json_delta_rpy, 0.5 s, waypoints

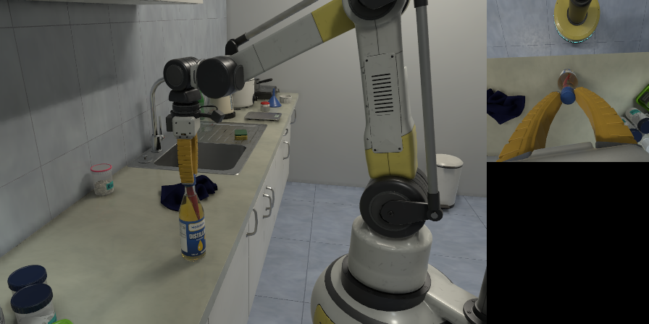R 272 -421 230, 0 -1 -100, 59 81 0, 27. Camera 653 420 618, -51 -79 -35, -84 54 0

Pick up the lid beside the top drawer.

{"arm": {"position": {"x": 0.7, "y": -0.6, "z": -10.6}, "rotation": {"roll": 0.4, "pitch": 0.1, "yaw": -60.7}, "grip": 0.15}}
